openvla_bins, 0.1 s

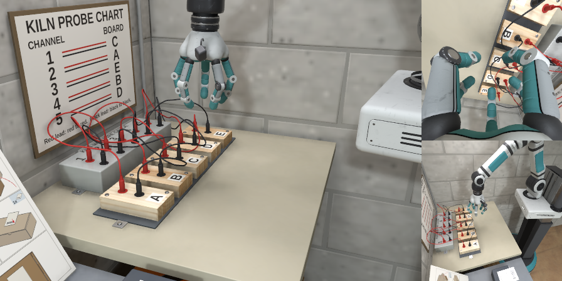R -18 -95 906, -4 92 39, -54 -35 77, 69, tips 0 -42 146, 40 -13 147, 25 34 146, -25 34 146, -40 -13 146. Base. Camera 468, 0 -93 -38

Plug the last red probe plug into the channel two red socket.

148 132 124 127 129 125 138 128 127 128 129 128 128 128 128 128 128 128 128 127 127 128 128 128 128
